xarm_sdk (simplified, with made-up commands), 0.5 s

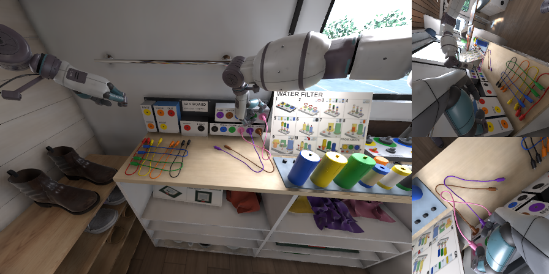R 861 -255 155, 29 -86 -42, 5 45 -89, 14, tips 24 34 134, 26 82 135, 8 54 101. L 756 337 254, 65 -6 -76, 8 100 0, 14, tips 24 -34 133, 26 -83 135, 9 -54 93. Base. Head 0 35. Camera 263 1 454, 81 0 -58, 0 -100 0
right.set_servo_cartesian([861.3, -254.8, 154.9, -115.3, 9.9, -165.7])
right.set_gripper_position(97)
right.move_thumb(24.5, 34.4, 133.6)
right.move_index(25.6, 82.3, 135.3)
right.move_middle(8.2, 54.5, 100.7)
left.set_servo_cartesian([756.4, 336.6, 254.0, -179.7, 40.4, 175.5])
left.set_gripper_position(98)
left.move_thumb(23.9, -34.3, 133.1)
left.move_index(25.8, -82.7, 135.2)
left.move_middle(8.7, -54.2, 92.6)
base.move(0.0, 0.0, 0.0)
head.move(-0.1, 35.5)

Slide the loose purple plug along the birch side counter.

right.set_servo_cartesian([859.3, -246.8, 158.9, -115.4, 9.9, -165.9])
right.set_gripper_position(95)
right.move_thumb(24.7, 33.6, 133.0)
right.move_index(25.0, 82.2, 135.7)
right.move_middle(8.2, 53.6, 94.2)
left.set_servo_cartesian([756.4, 336.0, 254.3, -179.7, 40.4, 175.5])
left.set_gripper_position(99)
left.move_thumb(24.0, -34.4, 133.0)
left.move_middle(8.7, -54.1, 92.6)
base.move(-0.2, 0.0, 0.0)
